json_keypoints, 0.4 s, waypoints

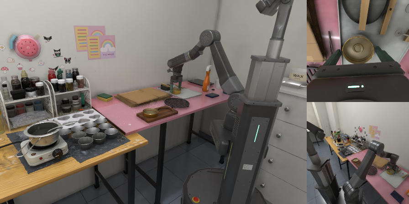R 499 375 813, 0 -1 -100, 82 -57 1, 109. Base. Camera -1077 441 1292, 93 7 -36, 9 -99 5
{"arm": {"points": [498.2, 376.3, 932.9, 445.6, 411.9, 812.3, 551.9, 338.6, 813.4]}, "base": [0.0, 0.0, 0.000]}

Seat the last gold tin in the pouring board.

{"arm": {"points": [497.9, 375.3, 932.1, 448.0, 410.3, 811.6, 550.1, 339.8, 812.7]}, "base": [0.1, 0.0, 0.000]}
